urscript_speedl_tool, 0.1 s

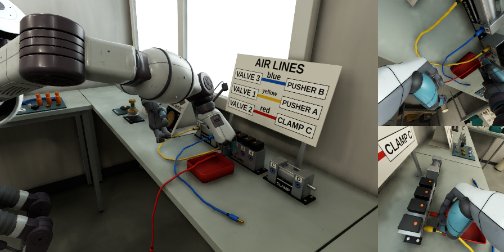R 131 413 782, 18 93 32, 37 24 -90, 0, tips 25 49 135, 29 66 137, 9 56 78. L -84 332 806, 33 -3 -94, 0 -100 3, 25, tips 21 -35 153, 30 -81 155, 6 -81 155. Camera 1320, 0 37 93, 100 0 0

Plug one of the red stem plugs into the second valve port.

speedl(in_tool([0.041, -0.002, 0.011, 0.00, 0.00, 0.00]), a=5) # right
rq_move(255) # right
set_thumb([0.003, 0.020, -0.015]) # right
set_index([0.006, -0.015, -0.015]) # right
set_middle([0.000, 0.000, 0.000]) # right
speedl(in_tool([-0.001, 0.000, 0.002, 0.00, 0.00, 0.00]), a=5) # left
rq_move(201) # left
set_thumb([0.000, 0.000, 0.000]) # left
set_index([0.000, 0.000, 0.000]) # left
set_middle([0.000, 0.000, 0.000]) # left
